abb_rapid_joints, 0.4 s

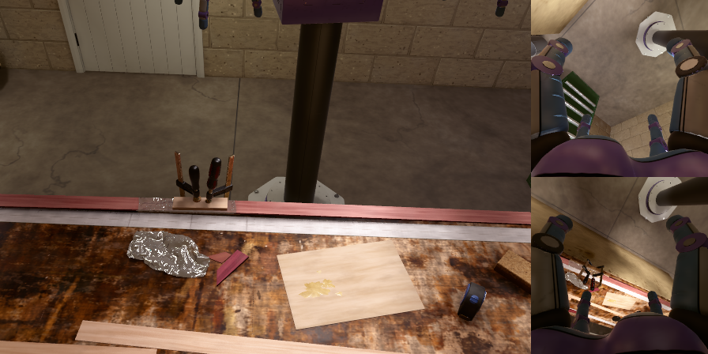R joints 22 128 124 -82 109 104, 352 -400 399, 0 0 -100, 41 91 0, 195, tips 0 -110 179, 109 0 179, 0 109 179, -109 0 179. L joints 24 136 128 -71 103 -96, 329 364 399, 0 0 -100, 0 -100 0, 195, tips 0 110 179, 110 0 179, 0 -110 179, -110 0 179. Camera 1569 -492 942, -71 14 -69, 16 99 4
T_ROB_R: MoveAbsJ [22.3,128.3,123.5,-81.8,109.4,104.5], vmax, fine, tool0;
T_ROB_R: g_MoveTo 195.4;
T_ROB_R: Set_thumb [0.0,-109.6,178.9];
T_ROB_R: Set_index [109.3,0.0,179.0];
T_ROB_R: Set_middle [0.0,109.3,179.0];
T_ROB_R: Set_ring [-109.3,0.0,179.0];
T_ROB_L: MoveAbsJ [24.1,136.0,128.4,-71.4,102.5,-96.3], vmax, fine, tool0;
T_ROB_L: g_MoveTo 195.4;
T_ROB_L: Set_thumb [0.0,109.8,178.8];
T_ROB_L: Set_index [109.9,0.0,178.8];
T_ROB_L: Set_middle [0.0,-109.9,178.8];
T_ROB_L: Set_ring [-109.9,0.0,178.8];

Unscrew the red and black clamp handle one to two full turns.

T_ROB_R: MoveAbsJ [20.0,128.2,120.5,-79.1,107.6,103.2], vmax, fine, tool0;
T_ROB_R: g_MoveTo 175.7;
T_ROB_R: Set_thumb [0.0,-97.6,178.9];
T_ROB_R: Set_index [97.4,0.0,179.0];
T_ROB_R: Set_middle [0.0,97.4,179.0];
T_ROB_R: Set_ring [-97.4,0.0,179.0];
T_ROB_L: MoveAbsJ [24.0,136.1,128.3,-71.4,102.4,-96.3], vmax, fine, tool0;
